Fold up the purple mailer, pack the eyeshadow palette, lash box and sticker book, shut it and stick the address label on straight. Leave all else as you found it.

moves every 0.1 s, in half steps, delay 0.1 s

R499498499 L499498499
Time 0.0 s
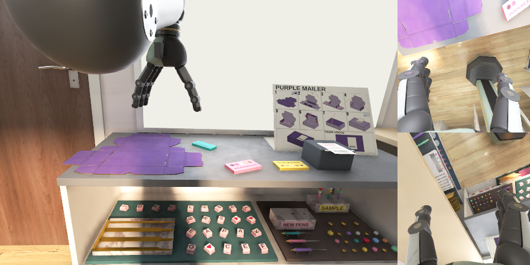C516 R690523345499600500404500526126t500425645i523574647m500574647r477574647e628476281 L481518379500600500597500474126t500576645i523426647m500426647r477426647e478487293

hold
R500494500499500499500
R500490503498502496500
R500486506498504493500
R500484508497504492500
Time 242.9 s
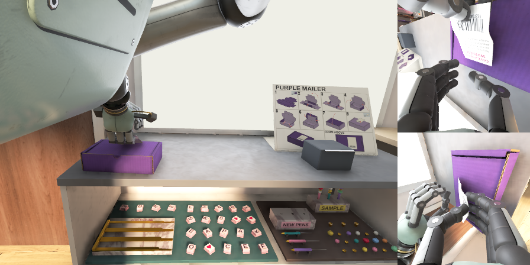C516 R445546404486569571505572431000t500501640i523512647m500512645r477511647e520463368 L444548429564577498423564502020t500519645i523482647m500482646r477482647e372468360

hold
hold
R503500497 L503498497
hold
hold
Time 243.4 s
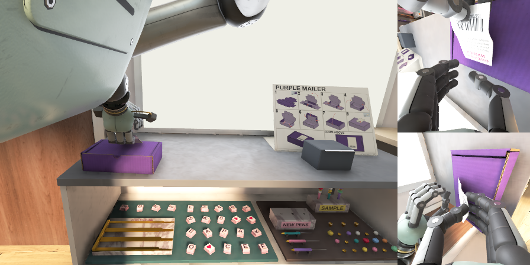C516 R445546404486569571505572431000t500501640i523512647m500512645r477511647e520463368 L444548429564577498423564502020t500519645i523482647m500482646r477482647e372468360

hold
R503510497
R503522497
R501516499
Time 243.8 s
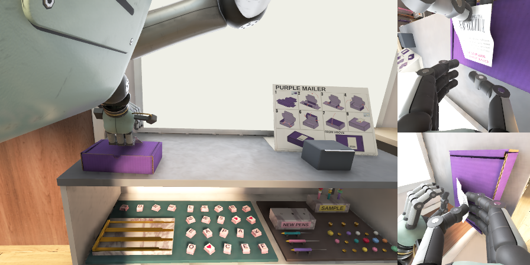C516 R445549404486569571505572431000t500501640i523512647m500512645r477511647e520464368 L444548429564577498423564502020t500519645i523482647m500482646r477482647e372468360

R500504497
hold
hold
R500504494
R500512492
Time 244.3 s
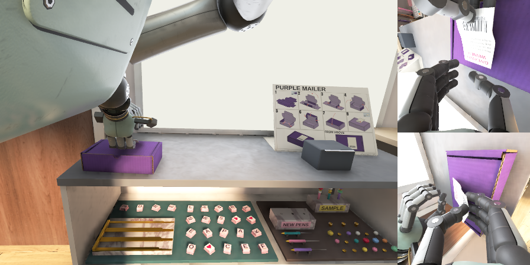C516 R445550404486569571505572431000t500501640i523512647m500512645r477511647e520465368 L444548429564577498423564502020t500519645i523482647m500482646r477482647e372468360

R501514490
R503512491
R501508493
hold
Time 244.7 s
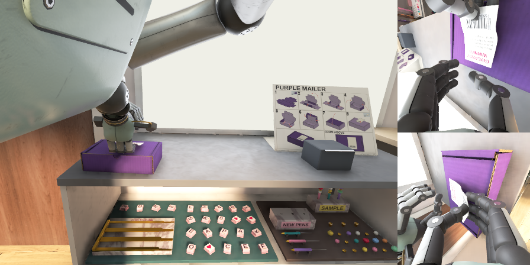C516 R445553402486569571505572431000t500501640i523512647m500512645r477511647e520467368 L444548429564577498423564502020t500519645i523482647m500482646r477482647e372468360

hold
R501498499
L504498493
L508506477
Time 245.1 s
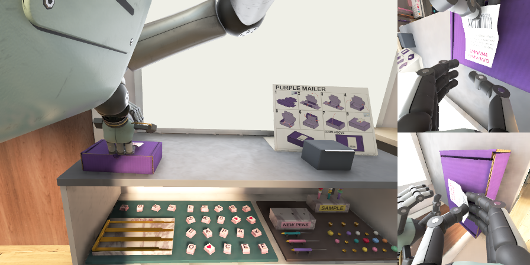C516 R445553402486569571505572431000t500501640i523512647m500512645r477511647e520467368 L444548429564577498423564502020t500519645i523482647m500482646r477482647e372468360

L511516459
L511520456
L509524464
L506526481
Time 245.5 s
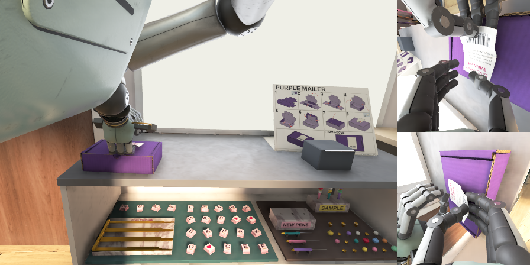C516 R445553402486569571505572431000t500501640i523512647m500512645r477511647e520467368 L446552420564577498423564502020t500519645i523482647m500482646r477482647e365472357

L504524493
L501516496
Lt500504502
Lt500506503
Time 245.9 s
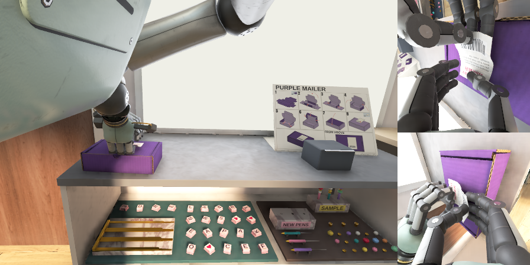C516 R445553402486569571505572431000t500501640i523512647m500512645r477511647e520467368 L446555420564577499423564502015t500515643i523482647m500482646r477482647e365474357

Lt500508503
Rt500508496m500486494 Lt500509503
R501496499t500502498m500496498 Lt500510504
Rt500498500m500501500 Lt500511504
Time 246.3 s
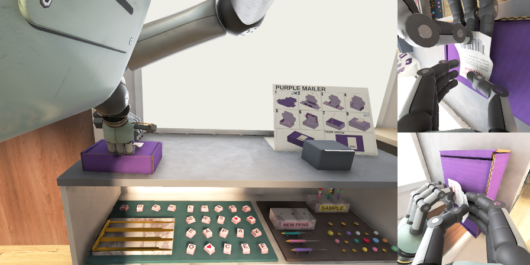C516 R445553402486569571505572431000t500501640i523512647m500513645r477511647e520467368 L446555420564577499423564503015t500514643i523482647m500482646r477482647e365474357

R501494499t500497500i500501500m500502500r500501500 Lt500512504
R501494499i500502500m500502500r500502500 Lt500513504
R500494497t500498500m500502500r500502500 Lt500514504
R501494496t500497500i500504500m500504500r500504500 Lt500515504
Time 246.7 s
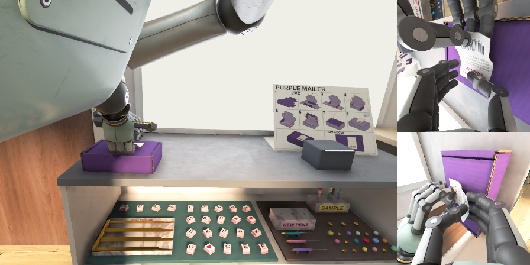C516 R445553402486569571505572431000t500498640i523513647m500515646r477513647e520467368 L446555420564577499423564503016t500515643i523482647m500482646r477482647e365474357

R500494489t500489502i500507500m500508500r500507500 Lt500515504
R499494480t500485503m500511500r500507500 L501508496t500516504
R499496469t500485504i500503500m500511500
R499496460e483502501 Lt500517504
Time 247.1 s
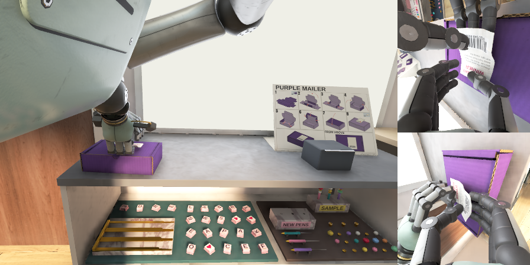C516 R445552400487569571505572431019t500486643i523519647m500523647r477520647e519467368 L446555420564577498424564503017t500516644i523482647m500482646r477482647e365474357

R499494458t500494502m500507499e473490500 Lt500517505
R497492459e468480503 Lt500517504
R499496477m500503500e477484501 Lt500517504
R501498493 Lt500518504
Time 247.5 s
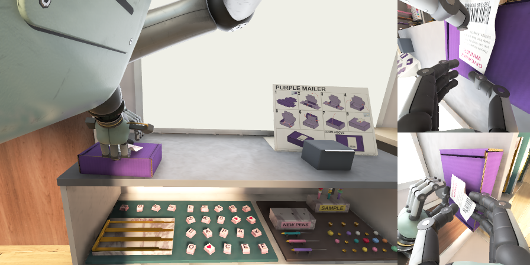C516 R445551393486569571505572431030t500481645i523519647m500529646r477521647e514465368 L446554420564576499424564503018t500518644i523482647m500482646r477482647e365474357

Rm500499501
Rm500498501
Rt500499500m500497500
Rm500497500
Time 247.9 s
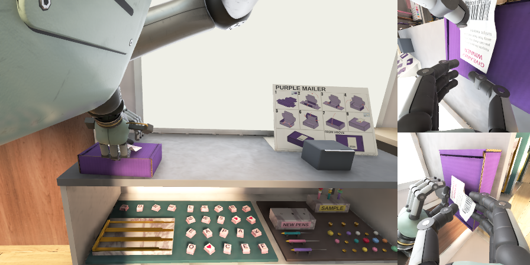C516 R445551393486569571505572431029t500480645i523519647m500528647r477521647e513464368 L446554420565576499424565503019t500518644i523482647m500482646r477482647e365474357

R500500500
Rm500498500
Rm500498500
Rr500499500
